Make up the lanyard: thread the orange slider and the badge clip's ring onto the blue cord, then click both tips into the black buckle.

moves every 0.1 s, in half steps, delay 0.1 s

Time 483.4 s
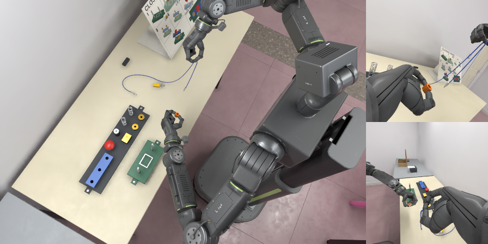C569 R528746406522583448408500462000t516534591i520543592m505538553r491536547l482535542e611717461 L517792375551530581583509445005t515473590i515450591m506462553r491464547l482465543e534770256

R499498501497498500500 L536558610521484473500
L536556607517486475500
L537548597513488479500
L533536583509492487500e522554581
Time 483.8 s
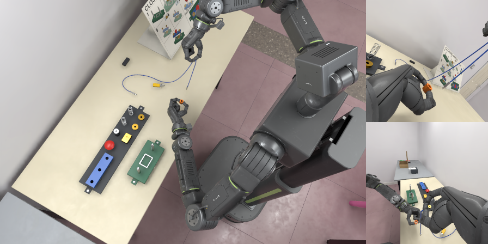C569 R528745406522582447408500461000t516534591i520543592m505538553r491536547l482535542e610718461 L522801393547513587588502452005t515473590i515450591m506462553r491464547l482465543e539786273

L531524568e507532565
L529514555
L524510545500498500500
L521508537
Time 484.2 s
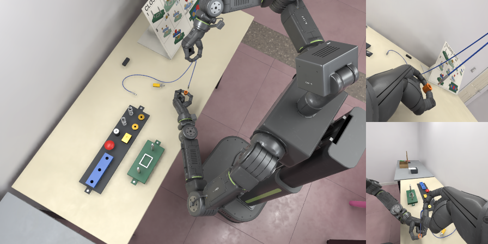C569 R528745406522582447408500461000t516534591i520543592m505538553r491536547l482535542e610718461 L527804403546509588589500454005t515473590i515450591m506462553r491464547l482465543e540791281

L514504526
hold
L504500504
hold
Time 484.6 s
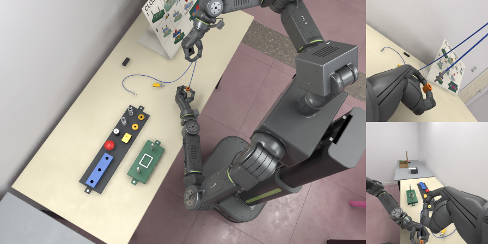C569 R528745406522582447408500461000t516534591i520543592m505538553r491536547l482535542e610718461 L529805408545509589589500455005t515473590i515450591m506462553r491464547l482465543e537791286

hold
hold
hold
hold
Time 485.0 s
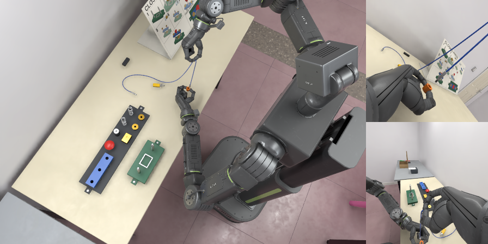C569 R528745406522582447408500461000t516534591i520543592m505538553r491536547l482535542e610718461 L529805408545509589589500455005t515473590i515450591m506462553r491464547l482465543e537790286

L500498497
hold
hold
hold
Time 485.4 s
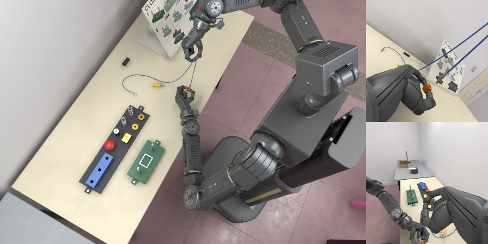C569 R528745406522582447408500461000t516534591i520543592m505538553r491536547l482535542e610718461 L528805407545509589589500455005t515473590i515450591m506462553r491464547l482465543e537790285

hold
hold
hold
hold
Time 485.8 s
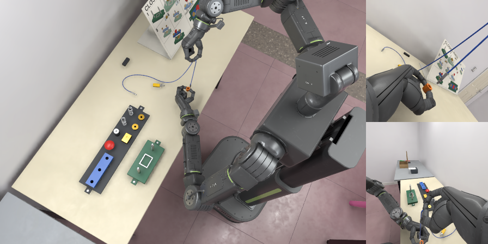C569 R528745406522582447408500461000t516534591i520543592m505538553r491536547l482535542e610718461 L528805407545509589589500455005t515473590i515450591m506462553r491464547l482465543e537790285

R501502499 L507498495
R501504499 L512498492
R501508499 L512498492
R501508499
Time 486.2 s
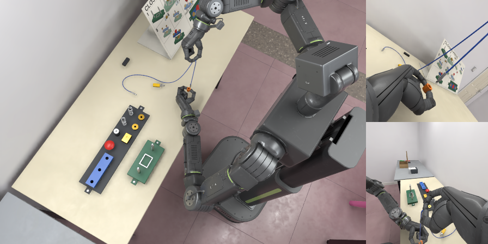C569 R528746406522582447408500461000t516534591i520543592m505538553r491536547l482535542e610718461 L530805407545509589589500455005t515473590i515450591m506462553r491464547l482465543e537790285

R503510500
R503508500
Lt500492496i501507497
hold
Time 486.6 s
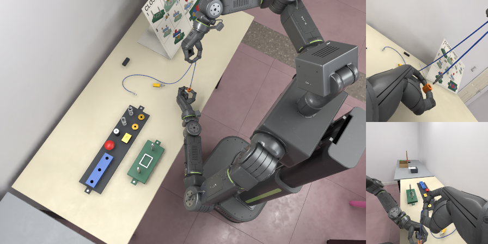C569 R528748406522582447408500461000t516534591i520543592m505538553r491536547l482535542e610719461 L530805406545509589589500455005t515473590i515450591m506462553r491464547l482465543e537790284

hold
hold
hold
hold
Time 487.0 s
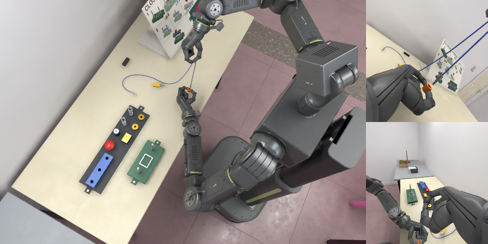C569 R528748406522582447408500461000t516534591i520543592m505538553r491536547l482535542e610719461 L530804406545509589589500454004t515473590i515450591m506462553r491464547l482465543e537790284

hold
R501500496
hold
hold
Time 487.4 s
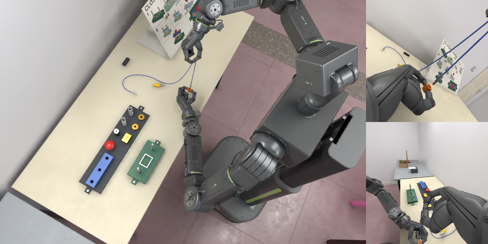C569 R528748406522582447408500461000t516534591i520543592m505538553r491536547l482535542e610719461 L530804407545509589589500455004t515473590i515450591m506462553r491464547l482465543e537790284

hold
hold
hold
hold
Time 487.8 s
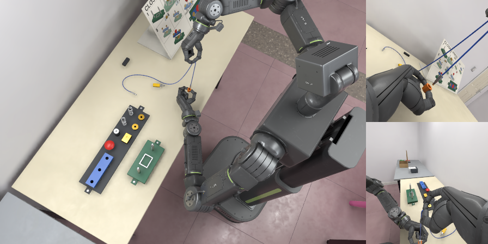C569 R528748406522582447408500461000t516534591i520543592m505538553r491536547l482535542e610719461 L530804407545509589589500455004t515473590i515450591m506462553r491464547l482465543e537790284

hold
R503502500 L504500498
L506500500
R501504499
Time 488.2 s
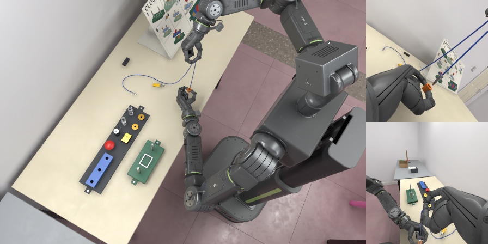C569 R528748406522582447408500461000t516534591i520543592m505538553r491536547l482535542e610719461 L530805406545509589589500455004t515473590i515450591m506462553r491464547l482465543e537790284

L504498501t501493497
R501504499
R501506499
R503510500
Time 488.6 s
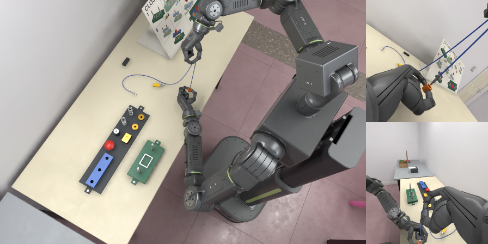C569 R528749406522582447408500461000t516534591i520543592m505538553r491536547l482535542e610720461 L531805407545509589589500455004t515473590i515450591m506462553r491464547l482465543e537790285

R504512498
R503514497
R501514499
R501516499
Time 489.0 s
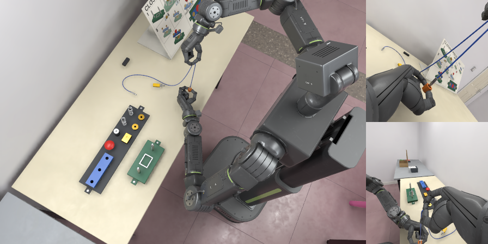C569 R528752406522582447408500461000t516534591i520543592m505538553r491536547l482535542e610721462 L531805407545509589589500455004t515473590i515450591m506462553r491464547l482465543e537790285

R501516499
R503516500
R503514500
R503514500
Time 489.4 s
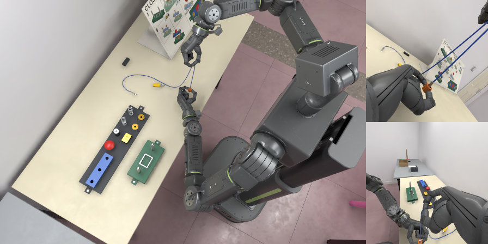C569 R528754406522582447408500461000t516534591i520543592m505538553r491536547l482535542e610722462 L531805407545509589589500455004t515473590i515450591m506462553r491464547l482465543e537790285

hold
R501504499
hold
hold
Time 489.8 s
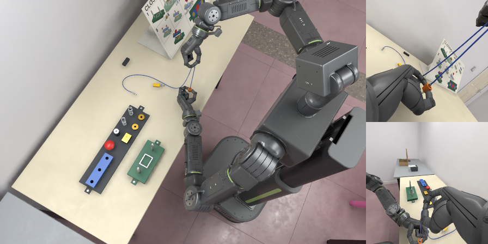C569 R528756406522582447408500461000t516534591i520543592m505538553r491536547l482535542e610723462 L531805407545509589589500455004t515473590i515450591m506462553r491464547l482465543e537790285

hold
R501506499 L501498499500506500500
R501516499e497504500 L501500499500512500500
R501528499e497506500 L501500499500520500500
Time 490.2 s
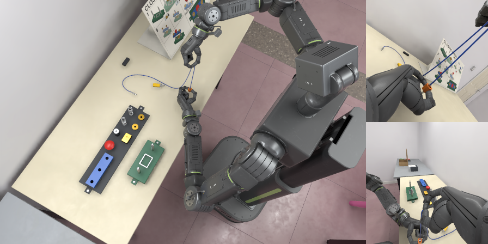C569 R528757406522582447408500461000t516534591i520543592m505538553r491536547l482535542e610723462 L531805407548509587588500452004t515473590i515450591m506462553r491464547l482465543e538791285

R503534500 L500502500500526500500
R503538500 L500502500499532501500
R506542505 L501502501499532501500i502509496
R512546516 L506502505495530506500
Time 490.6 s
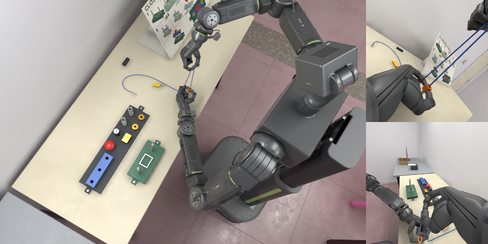C569 R528763406522582447408500461000t516534591i520543592m505538553r491536547l482535542e610726462 L531805407562510578578500438004t515473590i515450591m506462553r491464547l482465543e543794287

R520550531 L512504511491526510500
R531554549 L518506519484522518500
R539556564 L523508526479518524500
R544558577e550526513 L526510528475514528500
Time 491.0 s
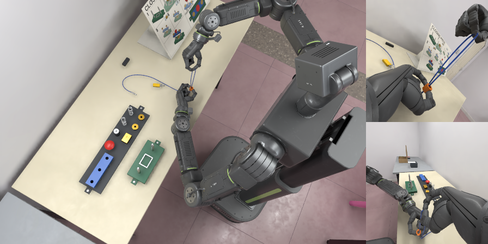C569 R531771412522582447408500461000t516534591i520543592m505538553r491536547l482535542e613730463 L534806409570519568570501428004t515473590i516450591m506462553r491464547l482465543e537792290

R547560582 L526510528475514528500e427452534
R547562582501502499500 L526510528475512528500e457472539
R547562582 L527510530476512530500
R543564578 L527512530475510531500
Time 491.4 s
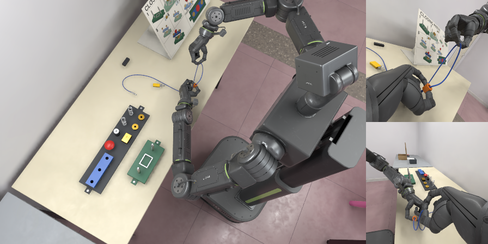C569 R540783428522582447408500462000t516534591i520543592m505538553r491536547l482535542e624736465 L538810414570543557563500422005t515473590i516450591m506462553r491464547l482465543e525785297

R538566574 L526514531475508531500
R528570571 L526514531474504533500
R522576565 L526516531474502533500
R518578564 L526516531475500534500
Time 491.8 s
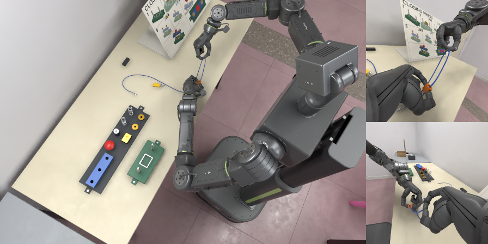C569 R545795441522582447408500462000t516534591i520543592m505538553r491536547l482535542e627742465 L543813419562563546560500420005t515473590i516450591m506462553r491464547l482465543e528788305

R516578563 L526516531475500534500
R516576560 L526516531476500533500
R515572556 L526516528476500533500
R513562549e468528485 L523514526480500528500
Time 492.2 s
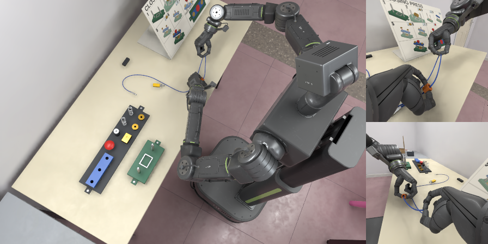C569 R548809452522582447408500462000t516534591i520543592m505538553r491536547l482535542e624749462 L546817425548580536560500420005t515473590i516450591m506462553r491464547l482465543e532790315

R511552539 L518510519484500524500
R506532524 L512506511491500513500
R503514508
hold
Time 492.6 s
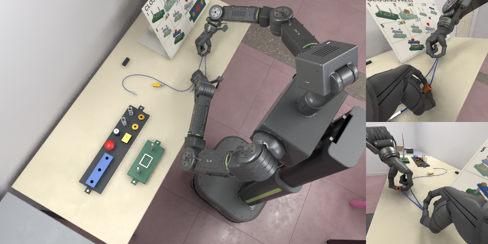C569 R549816458522582447408500462000t516534591i520543592m505538553r491536547l482535542e620752461 L548819427540587530560500420005t515473590i516450591m506462553r491464547l482465543e533790321

L501498499
hold
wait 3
R498498496 L498498496
hold
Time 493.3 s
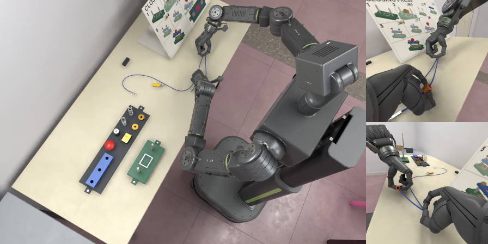C569 R549816457522582447408500462000t516534591i520543592m505538553r491536547l482535542e621752461 L548819428540587530560500420005t515473590i516450591m506462553r491464547l482465543e533790321

hold
hold
hold
Rt499505496i496496497m500500502r500500501l500500501
Rt499497499i496504499m500499506r500499503l501498504
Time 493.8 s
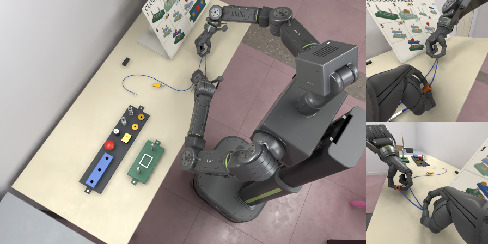C569 R549816457522582447408500462000t516534591i520543592m505538553r491536547l482535542e620752461 L548819427540587530560500420005t515473590i516450591m506462553r491464547l482465543e533790321

Rt499492500i496508500r500498507l501498506
Rt501491500i498509500m500500505r500499505
Rt500494501m500500505l500499503
Rm500500502r500500502
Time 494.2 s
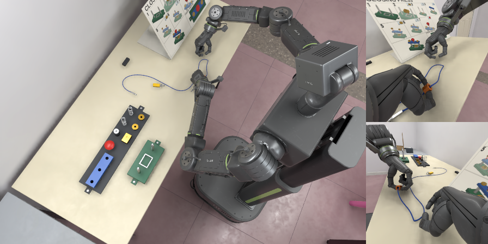C569 R549816457522582447408500462004t515527590i515552591m505537559r492534553l482533548e620752460 L548819427540587530560500420005t515473590i516450591m506462553r491464547l482465543e533790321

Rm500500502l500500502
Rr500500502
hold
R500494500
R499482501
R498462506 L501500499499500501500
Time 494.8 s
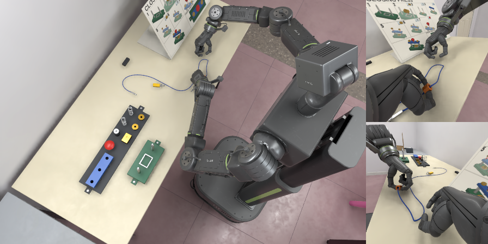C569 R549816458522582447408500462007t514526591i515553591m505537562r492534555l482533550e620752461 L548819427540587530560500420005t515473590i516450591m506462553r491464547l482465543e533790321

R496434507501504501500 L507500507496500504500
R496414510503512500500 L512500519492500512500
R500412503506524500500e554446524 L521500537487500521500
R505422491510534498500 L529500552480500528500
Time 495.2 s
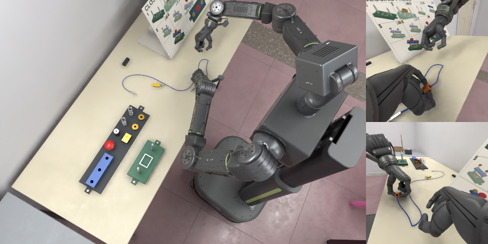C569 R548805459520583447406501466007t514526591i515553591m505537562r492534555l482533550e626745464 L549819429537589527560500420005t515473590i516450591m506462553r491464547l482465543e535790326

R509434481511542499500 L533502559476500533500
R510444477513546501500 L533502556476500533500e531468600
R510448474513546501500 L524508540484500524500e520470571
R508450473513546501500 L512512519491500513500e507478541
